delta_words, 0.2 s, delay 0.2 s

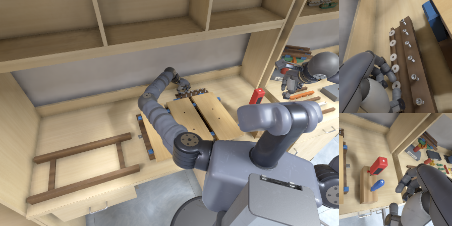R 445 489 571, 0 100 0, 28 0 96, 10, tips 18 29 106, 18 65 108, 6 43 74, -10 40 66, -22 39 59. L 99 854 1000, 0 100 1, -82 0 -57, 4, tips 18 -33 106, 18 -60 108, 6 -43 69, -10 -40 61, -21 -39 55. Base. Camera 1624, 0 72 69, 100 -1 0

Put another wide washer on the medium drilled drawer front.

R right 0 close 1t500500500i500500500m500500500r500500500l501500500 L up 11 close 4t500497498i500503498m500500496r500499497l500499497 B500500500
